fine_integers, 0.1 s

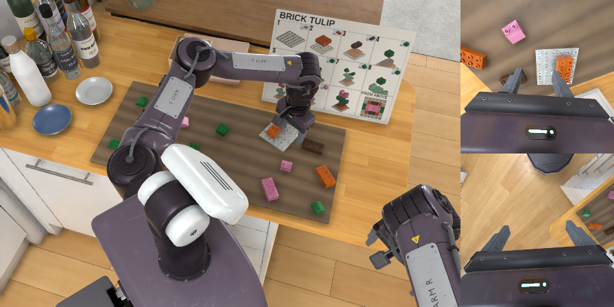R 407 -174 324, 0 0 -100, 0 100 0, 110. L 572 308 74, 0 0 -100, -13 99 0, 58. Base. Camera -20 -232 1176, 30 45 -84, 83 -56 0
40732,-17398,32397,4,-31407,28,11000,57167,30799,7395,2069,-31344,34,5834,0,0,0

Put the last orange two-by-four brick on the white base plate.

40788,-17526,32290,-2,-31405,7,11000,57872,24490,7492,-124,-31397,38,6852,2,-3,-2
